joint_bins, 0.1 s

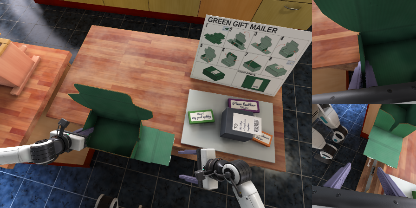R joints 71 68 -76 97 -68 73 -82, 450 -258 864, -1 53 -85, 97 22 13, 85. L joints 75 51 -83 122 -128 82 -107, 500 191 869, 50 0 -87, 0 -100 0, 9. Torso joints 316. Base. Camera 401 -195 1614, 36 14 -92, 23 -97 -5

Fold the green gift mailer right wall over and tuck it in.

128 128 128 128 128 128 128 170 128 128 128 129 128 128 128 12 128 128 128 128
